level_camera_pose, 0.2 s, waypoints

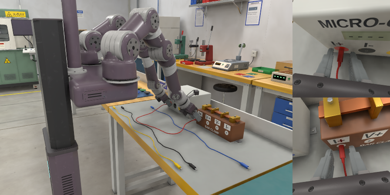R 283 472 1148, 60 74 31, 46 0 -89, 36. L 149 475 1415, 47 71 53, 43 34 -84, 36. Base. Camera 526, 0 30 96, 100 0 0
R571618537560574531546500411036 L537619604547571553543534416036 B500500500

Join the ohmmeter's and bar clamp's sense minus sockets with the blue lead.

R570617537560574530545500411036 L537618603546571553544534417036
